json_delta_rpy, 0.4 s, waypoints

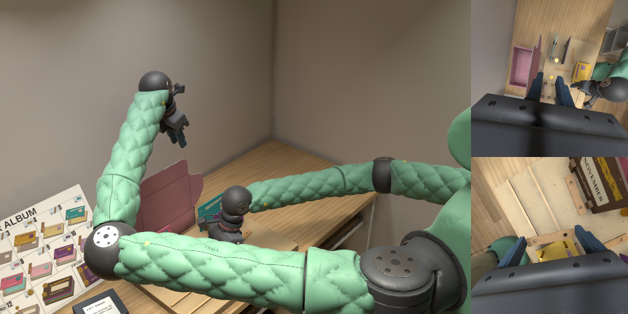R 659 309 912, -1 35 -94, 100 4 0, 95. L 880 307 1217, 14 -31 -94, -95 -31 -4, 25. Camera -368 818 1942, 75 -42 -51, -50 -87 -2

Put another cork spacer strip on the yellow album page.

{"right": {"position": {"x": -4.7, "y": -13.9, "z": 6.5}, "rotation": {"roll": -0.2, "pitch": 0.2, "yaw": 12.8}, "grip": 0.78}, "left": {"position": {"x": 0.0, "y": 0.1, "z": -0.1}}}
